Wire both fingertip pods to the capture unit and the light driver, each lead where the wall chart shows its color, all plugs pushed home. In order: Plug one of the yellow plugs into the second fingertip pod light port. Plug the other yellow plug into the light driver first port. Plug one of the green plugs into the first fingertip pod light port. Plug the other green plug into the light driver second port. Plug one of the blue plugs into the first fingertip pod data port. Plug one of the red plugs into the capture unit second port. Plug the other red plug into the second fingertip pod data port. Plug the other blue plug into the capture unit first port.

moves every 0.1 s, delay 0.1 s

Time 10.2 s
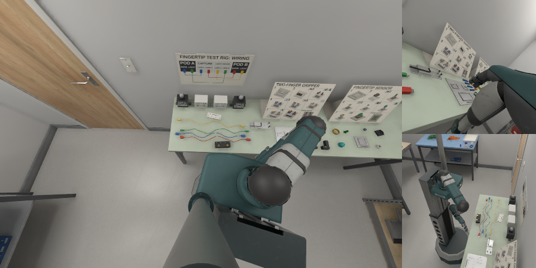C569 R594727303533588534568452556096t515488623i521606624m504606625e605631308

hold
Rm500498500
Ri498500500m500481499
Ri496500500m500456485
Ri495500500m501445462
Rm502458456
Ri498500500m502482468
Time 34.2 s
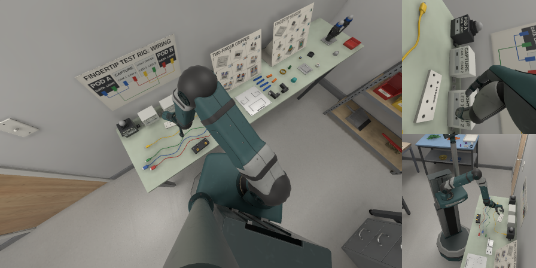C569 R445696354500586551405483527018t515524625i516570625m506543574e491568305

R478494473484513523500
R478494474483513522500
R478495474481513521500
R478495474480512520500
R478495474479512519500
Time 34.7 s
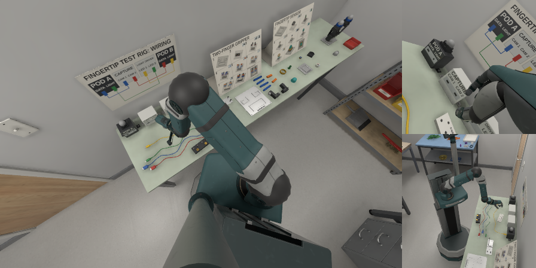C569 R433693339473593524427464558018t515524625i516570625m506543574e486568300

R478495475478512518500
R478496475477512517500
R478497475477512516500
R480497477478511514500
R483497480481509511500
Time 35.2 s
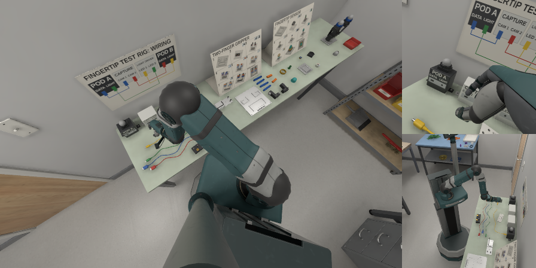C569 R421690325448585495452475584018t515524625i516570625m506543574e482569294

R487498485486507508500
R492499490490505505500
R496500495
R498499498
R500499499500500500500
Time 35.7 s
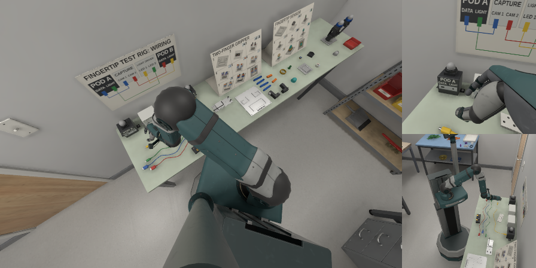C569 R416690320441579486460486591018t515524625i516570625m506543574e480569291

hold
R500500500 B501500501
B507500509
B515500520
B519500521
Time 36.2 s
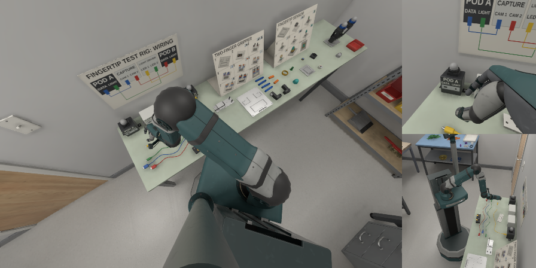C569 R416689320440579486460485591018t515524625i516570625m506543574e480569292

B513500510
hold
hold
hold
hold
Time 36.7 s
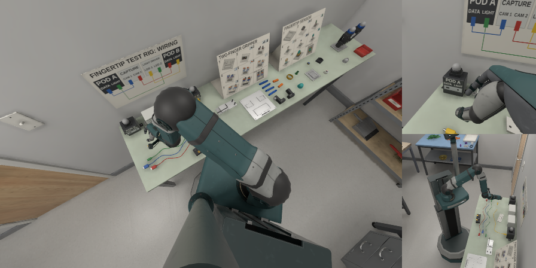C569 R416689320441579486460485591018t515524625i516570625m506543574e480569292

hold
hold
hold
hold
hold
